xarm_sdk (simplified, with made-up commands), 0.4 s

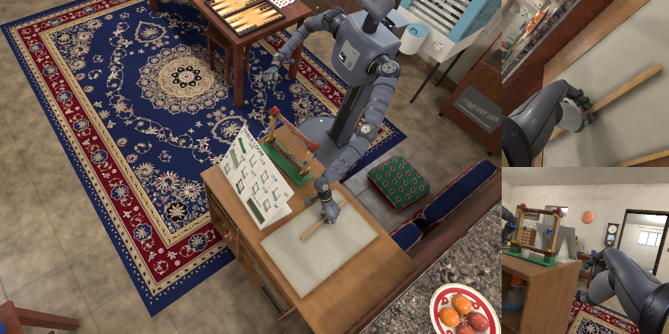R 438 -201 82, 41 71 -57, 68 18 71, 31, tips 15 15 124, 15 79 126, 6 44 74, -10 40 66, -21 39 60. L 585 626 23, 0 0 -100, 20 -98 0, 8, tips 15 -33 124, 23 -57 125, 6 -56 125, -10 -40 63, -21 -39 57. Base. Camera 1219 932 1499, -26 -43 -87, -89 46 4
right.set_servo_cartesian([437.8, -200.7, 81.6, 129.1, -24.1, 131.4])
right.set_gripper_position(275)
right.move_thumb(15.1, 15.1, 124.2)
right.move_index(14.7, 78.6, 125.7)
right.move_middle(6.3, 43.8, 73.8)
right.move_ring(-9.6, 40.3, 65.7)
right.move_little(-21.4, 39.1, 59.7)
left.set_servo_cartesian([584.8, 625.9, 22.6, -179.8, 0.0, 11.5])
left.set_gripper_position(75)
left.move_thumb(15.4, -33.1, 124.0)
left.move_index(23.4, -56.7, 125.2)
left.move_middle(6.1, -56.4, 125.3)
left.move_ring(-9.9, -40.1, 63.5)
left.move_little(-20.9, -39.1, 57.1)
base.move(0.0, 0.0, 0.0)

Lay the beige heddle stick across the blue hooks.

right.set_gripper_position(276)
right.move_thumb(15.2, 15.2, 124.2)
right.move_index(14.7, 78.4, 125.7)
right.move_middle(6.3, 43.5, 73.4)
right.move_ring(-9.7, 41.1, 65.1)
right.move_little(-21.1, 39.2, 59.1)
left.set_servo_cartesian([584.7, 625.9, 34.8, -179.8, 0.0, 11.5])
left.set_gripper_position(0)
left.move_thumb(17.2, -51.9, 116.7)
left.move_index(21.4, -46.2, 121.2)
left.move_middle(5.1, -45.3, 120.4)
left.move_ring(-9.8, -40.0, 58.7)
left.move_little(-20.3, -39.1, 54.2)
